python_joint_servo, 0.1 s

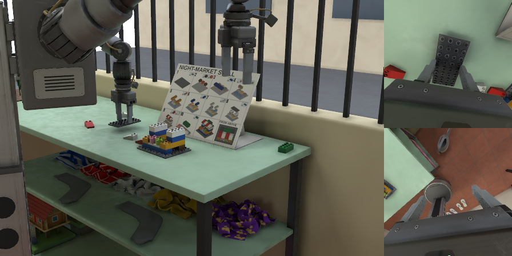R joints 132 40 -116 117 -78 29 163, 459 -291 363, 0 0 -100, 0 -100 0, 110. L joints 89 80 -121 101 -59 -6 -42, 356 570 46, 0 0 -100, 47 -88 0, 57. Torso joints 766. Base. Camera -45 -1346 560, 33 90 -27, 94 -34 0
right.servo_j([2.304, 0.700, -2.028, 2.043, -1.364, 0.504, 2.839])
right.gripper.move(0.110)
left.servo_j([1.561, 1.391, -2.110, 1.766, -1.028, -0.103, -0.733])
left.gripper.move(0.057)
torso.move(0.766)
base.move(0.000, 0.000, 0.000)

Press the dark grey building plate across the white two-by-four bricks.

right.servo_j([2.302, 0.699, -2.029, 2.040, -1.364, 0.504, 2.836])
left.servo_j([1.618, 1.370, -2.042, 1.891, -1.160, -0.122, -0.412])
left.gripper.move(0.047)
